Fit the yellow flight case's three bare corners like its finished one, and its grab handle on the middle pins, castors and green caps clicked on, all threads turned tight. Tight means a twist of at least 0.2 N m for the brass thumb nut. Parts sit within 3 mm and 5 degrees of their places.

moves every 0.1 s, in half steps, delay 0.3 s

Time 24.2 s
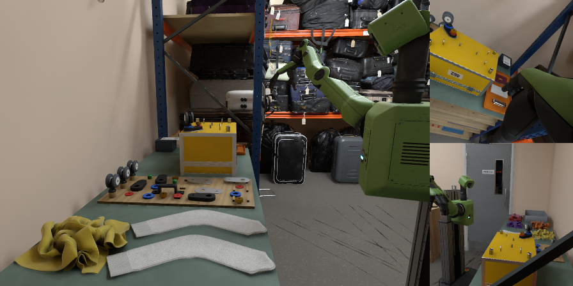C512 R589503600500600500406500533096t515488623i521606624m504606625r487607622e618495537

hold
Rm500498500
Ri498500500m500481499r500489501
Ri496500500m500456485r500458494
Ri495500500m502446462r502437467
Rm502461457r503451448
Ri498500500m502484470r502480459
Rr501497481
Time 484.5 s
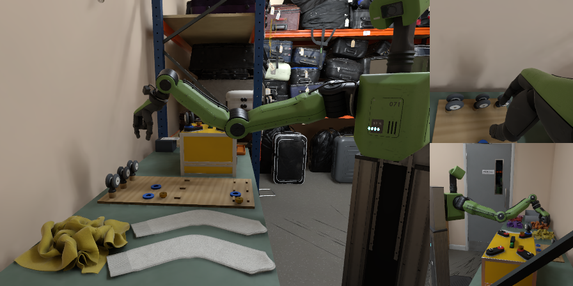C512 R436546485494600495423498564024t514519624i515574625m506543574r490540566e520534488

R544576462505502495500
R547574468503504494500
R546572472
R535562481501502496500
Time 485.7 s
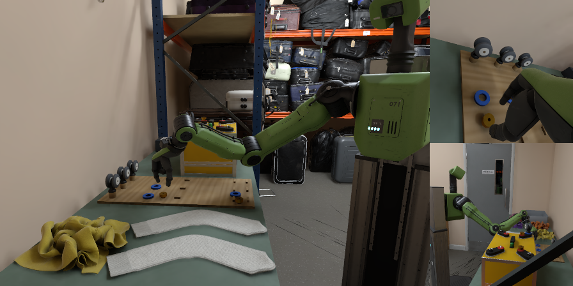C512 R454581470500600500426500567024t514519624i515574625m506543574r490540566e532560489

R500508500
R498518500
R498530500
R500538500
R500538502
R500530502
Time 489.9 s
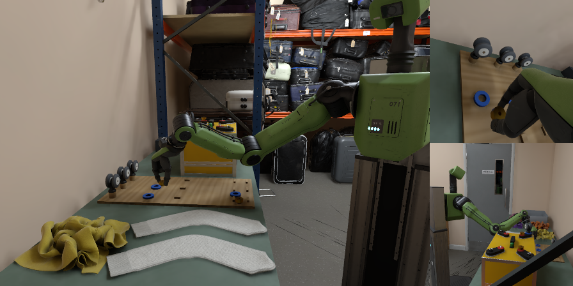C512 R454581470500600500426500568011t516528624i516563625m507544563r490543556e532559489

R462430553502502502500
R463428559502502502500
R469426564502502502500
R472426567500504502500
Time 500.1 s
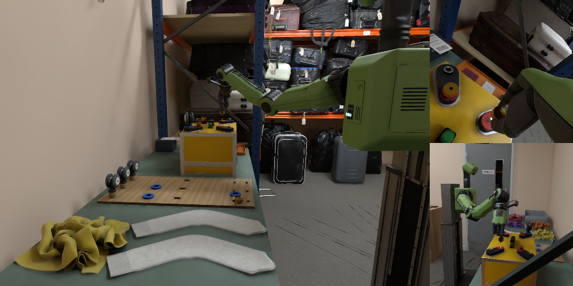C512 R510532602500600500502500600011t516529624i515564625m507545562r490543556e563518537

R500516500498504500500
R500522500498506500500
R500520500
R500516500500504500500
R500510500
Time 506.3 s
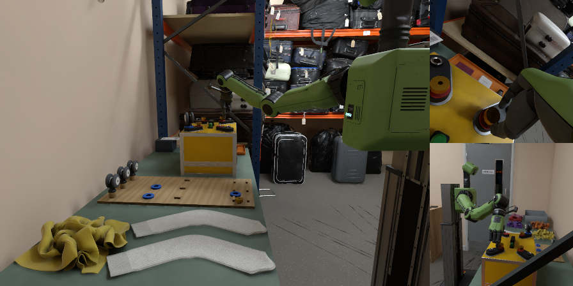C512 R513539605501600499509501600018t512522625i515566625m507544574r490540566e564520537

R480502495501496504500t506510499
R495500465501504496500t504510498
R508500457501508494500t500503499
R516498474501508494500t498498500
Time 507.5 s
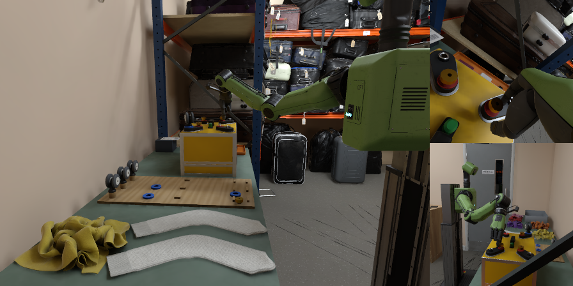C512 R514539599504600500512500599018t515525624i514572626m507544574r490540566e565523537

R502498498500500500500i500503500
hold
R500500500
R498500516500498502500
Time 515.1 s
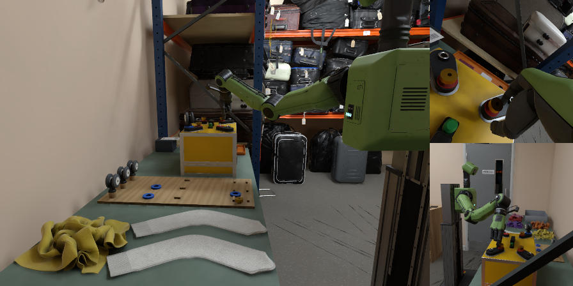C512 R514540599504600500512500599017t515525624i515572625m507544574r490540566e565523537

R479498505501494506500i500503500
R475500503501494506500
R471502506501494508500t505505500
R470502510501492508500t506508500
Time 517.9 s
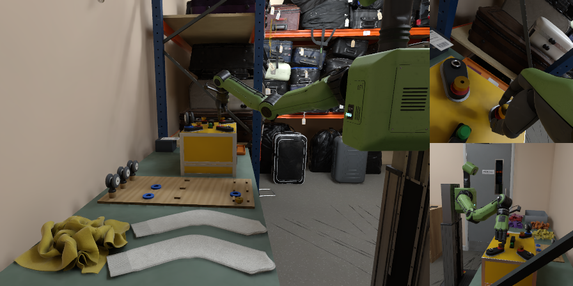C512 R507540600499600501507499600015t517528624i516572626m507544574r490540566e562522536

R520498487499506494500i500490499
R507500493i500493499
Ri500499500
Ri500502500
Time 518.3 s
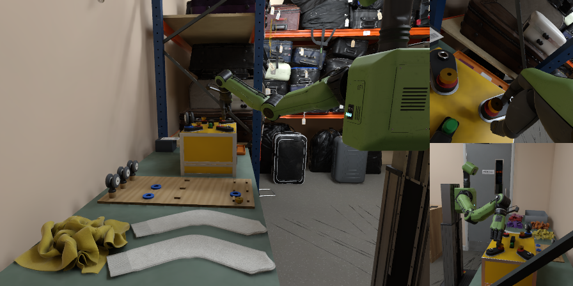C512 R514540599504600500512500599017t515525624i515571626m507544574r490540566e565523537

Ri500503500
hold
R499500504
R498500528501496504500
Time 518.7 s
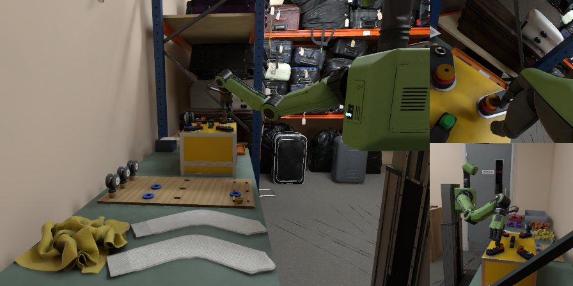C512 R515540598505600499514500599016t515525624i515568625m507544574r490540566e565523537

R493500548501492508500
R487498534501492508500
R482498512501494506500
R477500503501494506500
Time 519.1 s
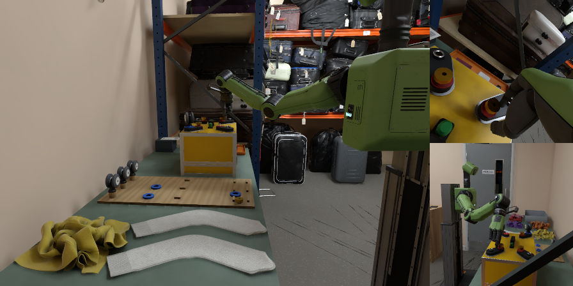C512 R514540602504600500512500599016t515525624i515569625m507544574r490540566e565522537

R473500504501492506500t505504500
R471500508503492508500t506506499
R473500506501494506500t507509499
R486502482500500500500t505511499
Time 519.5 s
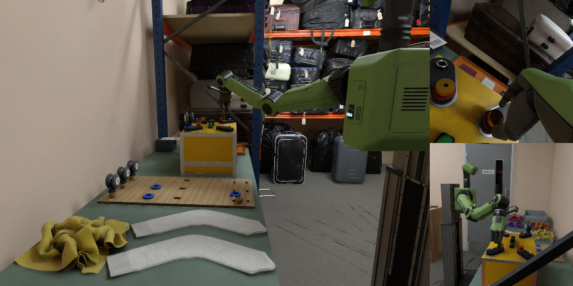C512 R510540605499600499506501600022t510519625i515569625m507544574r490540566e563519537

R502500456501506494500t503507499
R514500462501508492500t499500500
R518500484499508494500t498497500
R523500495497508493500t497497501
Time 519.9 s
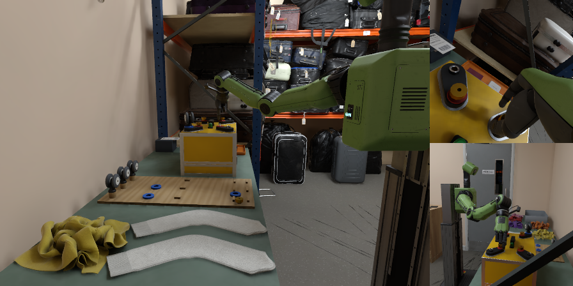C512 R507540602498600500505500600013t518528624i515569625m507544574r490540566e562521536

R529500494499508494500i499494500
R530498488499508492500t499499500i499492499
R525498492499506494500i500490499
R512498518500500500500i501491499
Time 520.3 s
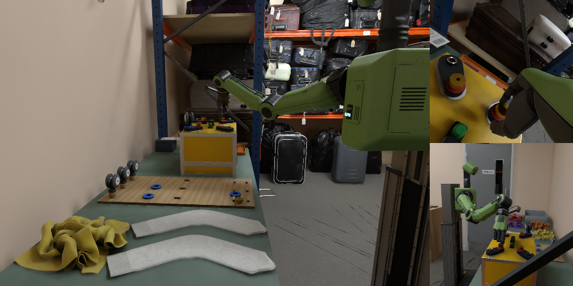C512 R510540600501600500509500600019t515525624i515576626m507544574r490540566e563522536

R498500544499494506500
R489502537499492508500i500501500
R484500514501494506500i500504500
R477498503503494507500t502503500
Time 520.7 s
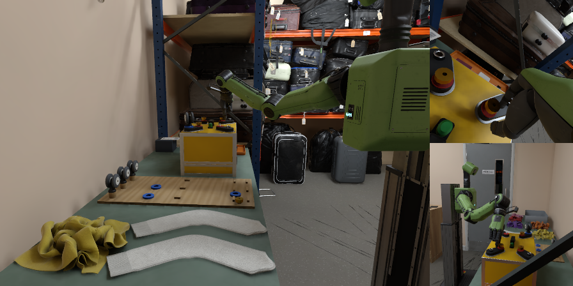C512 R514540602504600500511500599015t515525624i515565625m507544574r490540566e565522537

R473500504501494506500t505505500
R473502508501492506500t506507500
R475502506501494506500t507510499
R486502482500500500500t505511499
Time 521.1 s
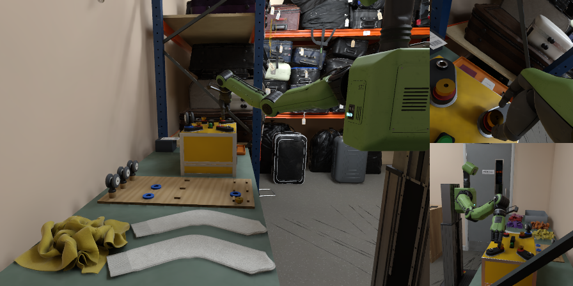C512 R510540605499600500506500600022t510519625i515568625m507544574r490540566e563519537

R500500456501506494500t502507499
R512500461501508494500t499500500
R518500484499508494500t497497500
R525500496497506493500t497496500
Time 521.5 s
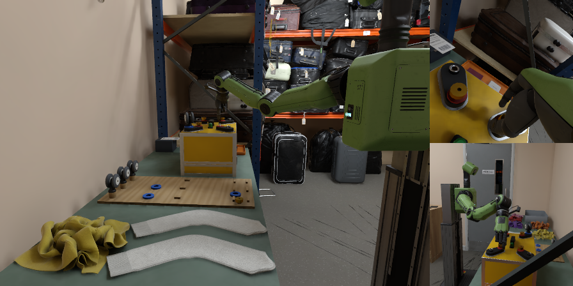C512 R506540603497600500504500600013t518528624i515569625m507544574r490540566e561519536

R531498494497508493500i499494499
R532498490499508494500i499491499
R525498492501506494500i500490499
R510500518500500500500i501492499
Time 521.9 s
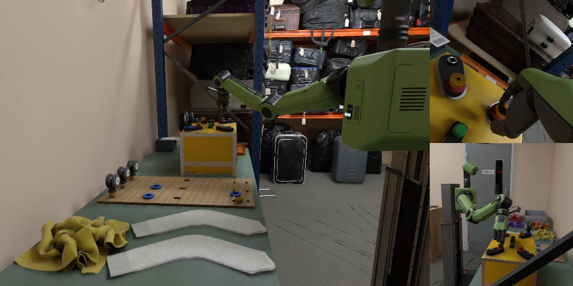C512 R511540600502600500510500599019t515525624i515575626m507544574r490540566e564522536

R498500542499494506500
R489500535499492506500i500501500
R484500514501494506500i500503500
R477500503501494506500t502503500i500503501
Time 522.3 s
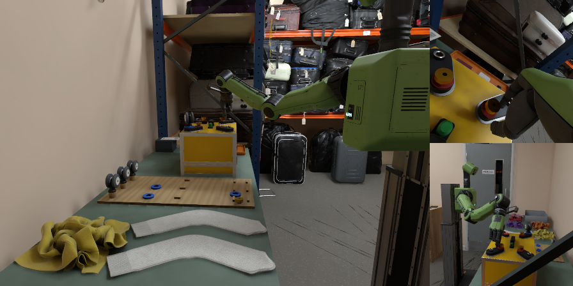C512 R514540602503600500512500599015t515525624i515566625m507544574r490540566e565522537

R473500504501494506500
R472502510501492508500t506507500
R475502506501494506500
R486502482502500500500t505511499
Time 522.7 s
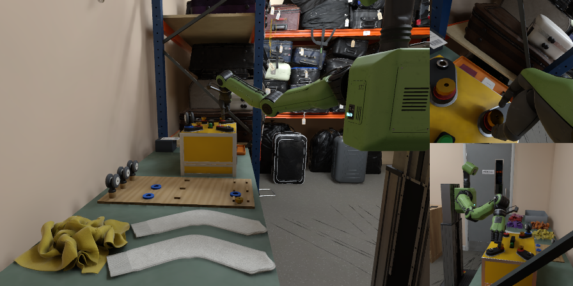C512 R510540605499600499506501600022t511519625i515568625m507544574r490540566e563519537

R502500456501506494500t502507499
R514498462499508494500t499500500
R518498484499508494500t498497500
R523500495499506494500
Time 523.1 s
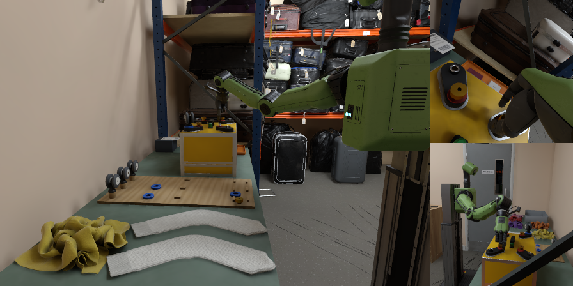C512 R506540603497600500504500600014t517527624i515569626m507544574r490540566e561519536

R529500494499508494500t499498500i499494499
R532498488499508494500t499499500i499492498
R526498486499508492500i499490498
R514500490i500491498
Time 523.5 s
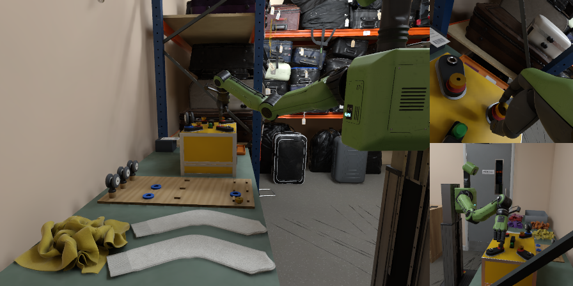C512 R510540600501600500509500600019t516525624i516575627m507544574r490540566e563522536

hold
R502500502i500501500
Ri500502501
Ri500503501
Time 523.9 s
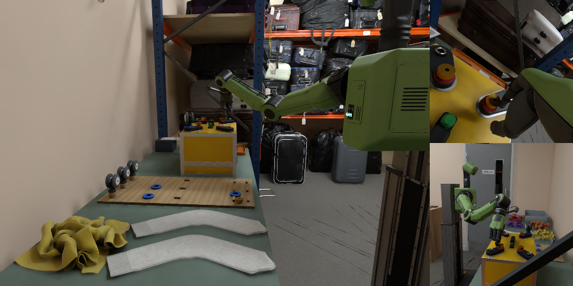C512 R514540598505600500514499599015t515525624i515566624m507544574r490540566e565524537

hold
R498500514500498502500
R496500540499494506500
R492500543501492508500
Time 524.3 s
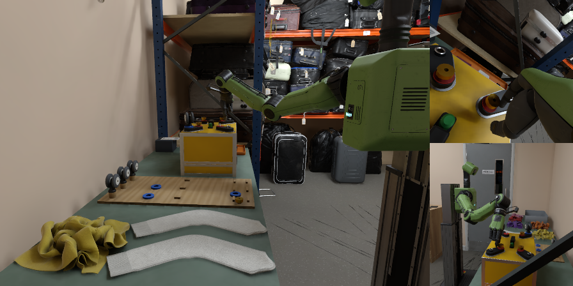C512 R515540598505600500514500599016t515525624i515568625m507544574r490540566e565523537

R485500522501492506500
R477498505501494506500
R475500504501494506500t503503500
R473502508501492506500t505505500
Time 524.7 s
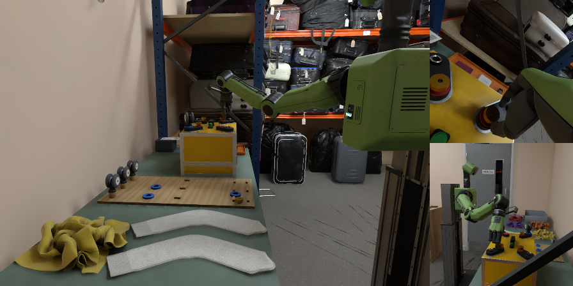C512 R513540605501600499509501600019t512522624i515569625m507544574r490540566e564520537

R470500510501492508500t507508499
R479500495501498504500t507511499
R495502465501504496500t504511499
R508500457501508492500t500503500
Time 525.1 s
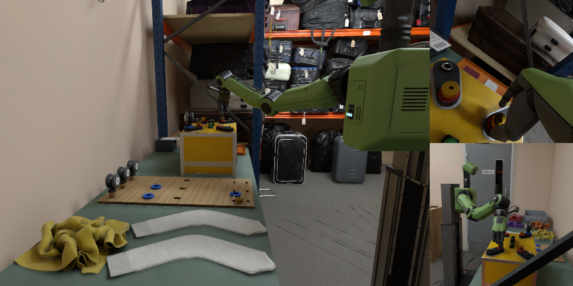C512 R508540606497600499504501600024t512517625i515569625m507544574r490540566e562519536

R516498474501508494500t498498500
R522498491499508494500
R527500496497508493500
R531498492497508493500t499499500i499493499
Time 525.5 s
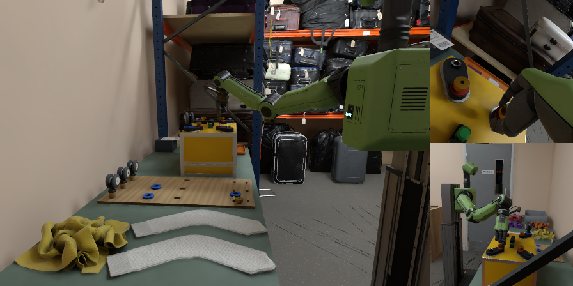C512 R507540600499600501507499600016t517527624i516572626m507544574r490540566e562522536

R534498489499508492500i499490499
R522498503i500490498
R503500533500498502500i500493499
R490502543499492506500i500501500
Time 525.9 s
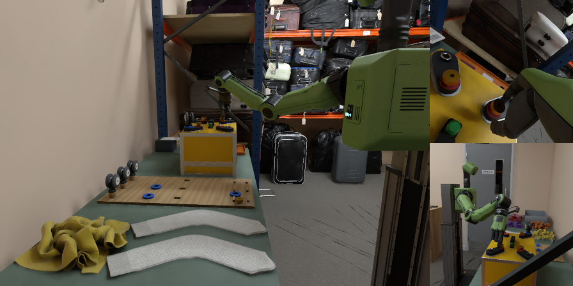C512 R513540599503600500512500599018t515525624i515573626m507544574r490540566e564523537

R484500524501492506500
R479498505501494506500
R475500503501494506500i500502500
R473500508501494508500t506505500
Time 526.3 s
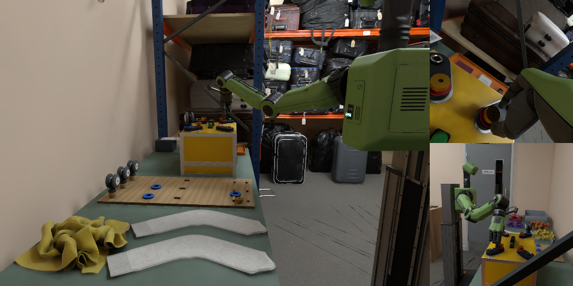C512 R513540605502600499509501600018t513522624i515566625m507544574r490540566e564520537

R472502510501492508500t507507500
R479502495501496504500t507511499
R493500465501504496500t503510499
R508498457501508494500t500503499
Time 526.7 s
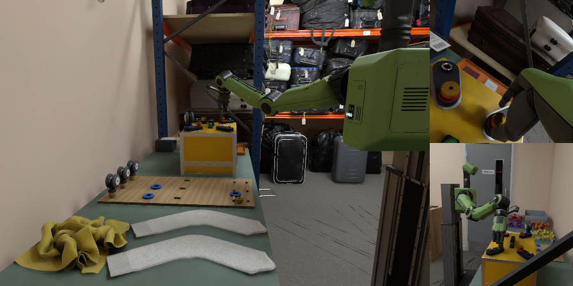C512 R508540606497600500504500600024t513518625i515569625m507544574r490540566e562519536

R516498474501508494500t498498500
R521500493499506494500
R527500496497506493500i499496500
R535498493497510492500i498494500
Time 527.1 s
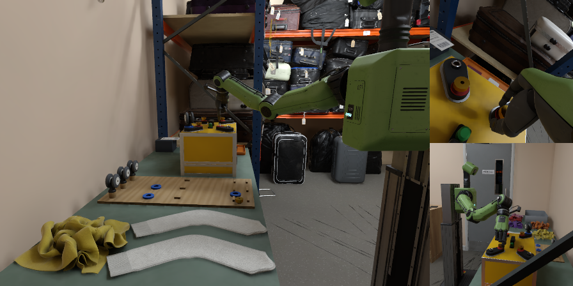C512 R507540600499600501507499600014t517528624i515571625m507544574r490540566e562522536

R538498489499510492500t499499500i498491499
R522498503i500490498
R501500533500496502500i501495499
R490502543499492506500i500501500
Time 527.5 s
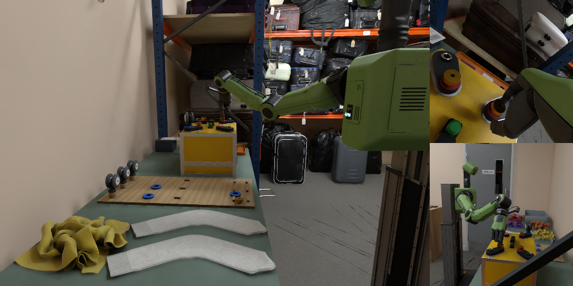C512 R513540599504600500512500599018t516526624i514573626m507544574r490540566e564523537

R484500524499494506500
R481498505501494506500
R475498503501494506500t503504500
R471500506501494508500t506505500
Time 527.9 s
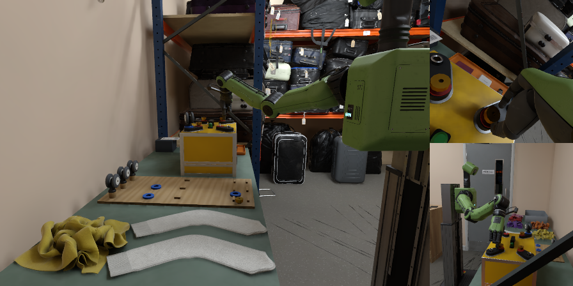C512 R513540605502600499509501600018t513522624i515567625m507544574r490540566e564520537

R468502510501492508500t509507500i500501500
R479502495501496504500t509511499
R495502467501504496500t505510499
R508500457501508494500t500502499
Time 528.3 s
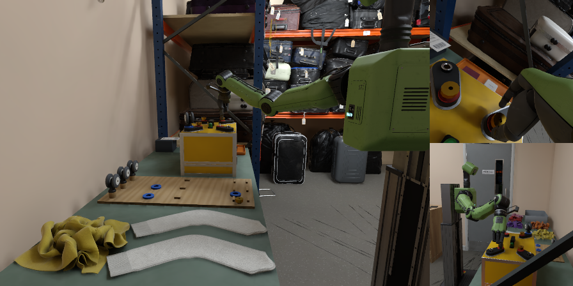C512 R508540606497600500504501600023t512518625i515568625m507544574r490540566e562519536

R516498472501508494500t497498500
R522498491499506494500
R527500496497506493500t498498501i500495500
R533498493499508494500i499493499
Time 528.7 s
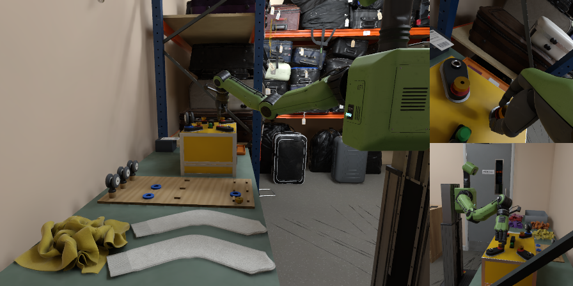C512 R507540600499600501507499600015t518528624i515571626m507544574r490540566e562522535

R534496489499510492500i499490499
R522498489i500490499
R507500493
R500502498i500501500
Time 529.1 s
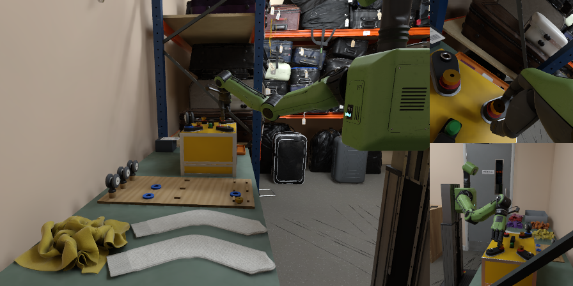C512 R513540599504600500512500599018t515525625i515573626m507544574r490540566e564523537

Ri500503500
R502500500500500500500i500503500
hold
Rt500498499i500502500
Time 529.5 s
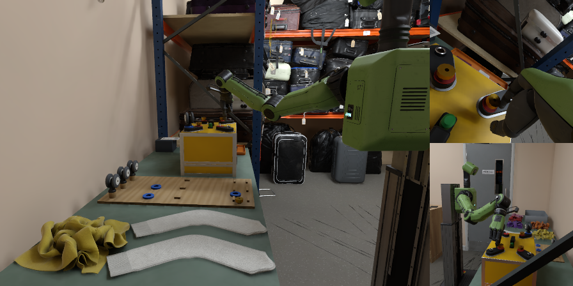C512 R514540598505600499514500599015t515525625i515567625m507544574r490540566e565523537

R499500504
R501498510
R496498516499496504500
R489498519501494504500
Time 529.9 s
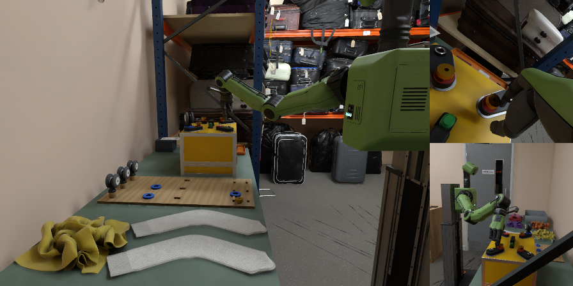C512 R514540598506600499514500599017t515524624i515569625m507544574r490540566e565523537

R482500514501488504500
R479500507500484500500
R484500502499478494500
R490500501500472488500
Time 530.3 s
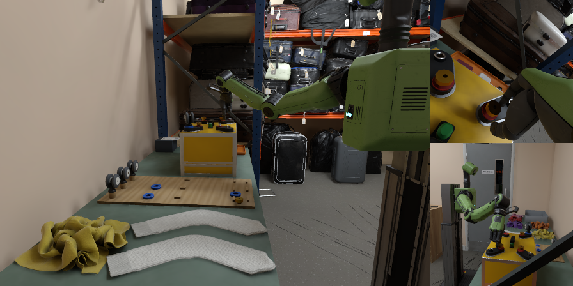C512 R513540602503600500510500599019t515523624i515570625m507544574r490540566e565522537

R492500499502470484500
R494500497503470482500
R496500497505470482500
R496498497505470482500
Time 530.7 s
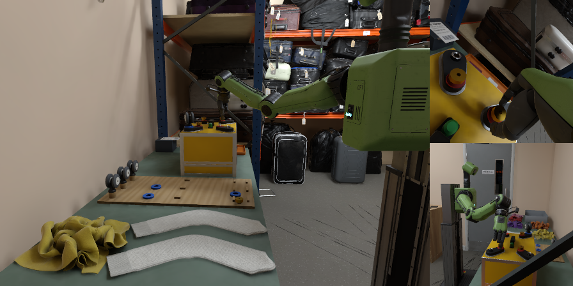C512 R510540603510600500492500600019t515523624i515570625m507544574r490540566e563521536

R498500498505470480500
R498500498507470481500
R496500497509472481500
R497502495509472481500
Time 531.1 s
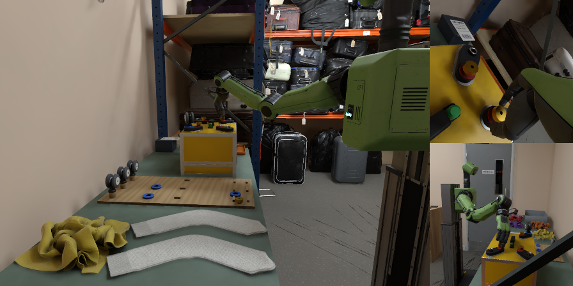C512 R510540602522597507469500595019t515523624i515570625m507544574r490540566e562521536

R497502495510474483500
R499500496510478485500
R498500498508484489500
R500500500505490493500
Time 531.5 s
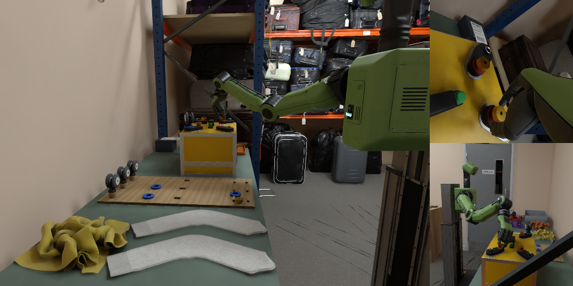C512 R510541602534592519450500586019t515523624i515570625m507544574r490540566e563524536

R500500500
hold
hold
hold
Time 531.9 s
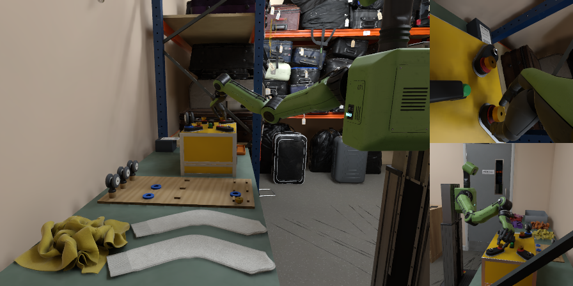C512 R510541602538588528440500580019t515523624i515570625m507544574r490540566e565526536

hold
Rt500504500i500495500
hold
Ri500495500
Rt500503500i500495500
Ri499500500
Rt500506499i501492498r500500499
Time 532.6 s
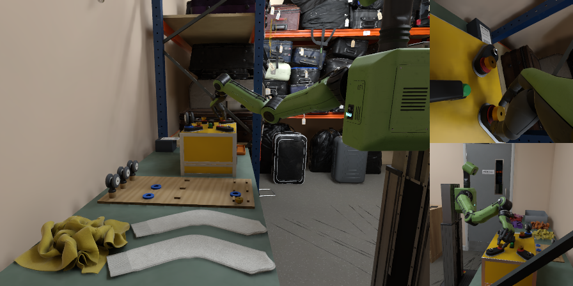C512 R510540602538588528441500580014t515526624i515567625m507544574r490540566e564526536

Rt502522493i504476491m500500498r500500497
Rt504536484i507463481m500500497
Rt505540480i509460477m500500497r500500497
Rt505541480i509460477m500500497r500500497
R500498498498502502500t505540480m500500497r500500497
R500498500497504504500m500500497r500500497
R500498500495510507500m500500497r500501497
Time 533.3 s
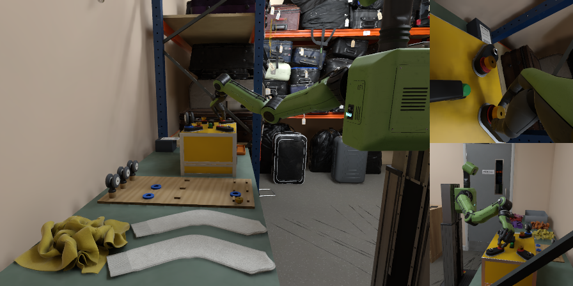C512 R510541602538588528441500581009t515530624i515564625m507544570r490540562e564526536

R502498502492518513500
R502498502490524517500m500500497r500501498
R504498503491526517500
R504498503491526517500m500500497r500501498
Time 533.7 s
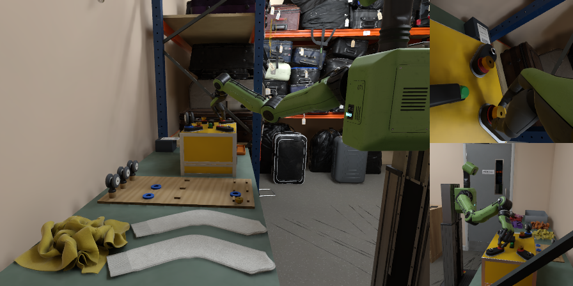C512 R510541602535591523445500584009t515530624i515564625m507544567r490541559e564525536

R506498503491528517500
R506498501493530519500
R506498501495530518500
R506498501495530518500t511540480i508460478m500501500r500501500
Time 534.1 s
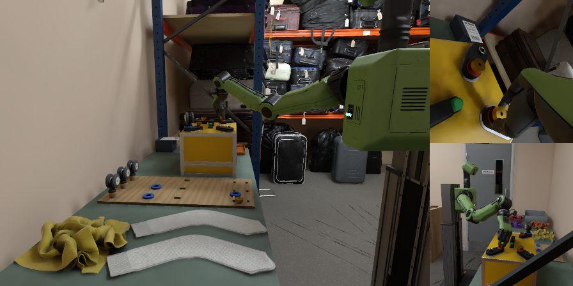C512 R509541602526596510462500593009t512529624i515563625m507544564r490542556e562522536

R506498501495530518500
R506498499498530516500
R506498499498530516500
R506498499500530516500t513540479
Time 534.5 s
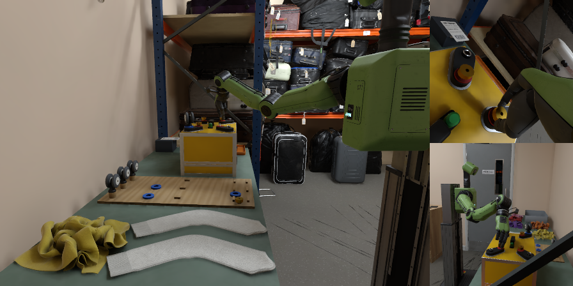C512 R510540603514599502484500599009t510529623i516563625m507545563r490543556e562521536

R506498499500530516500
R507498497502530516500
R507500497502530516500
R507500497504530517500t515540479i507461478
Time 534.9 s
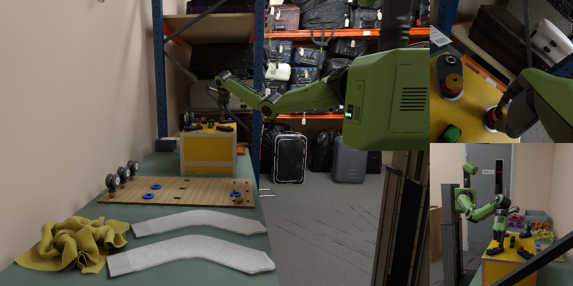C512 R510540603501600500506500600009t510530623i517563625m507545563r490543556e563521536

R507500497504530517500
R507500497504530517500
R507500495506528517500
R505500495506522513500
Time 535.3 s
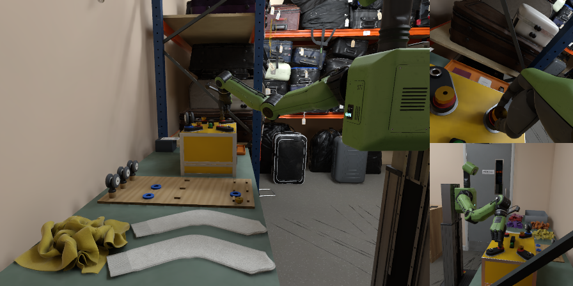C512 R510540603489599504528499596009t510530623i517563625m507545563r490543556e564522537

R505500497503516508500t516540479i507461479
R505500497501510504500
hold
hold
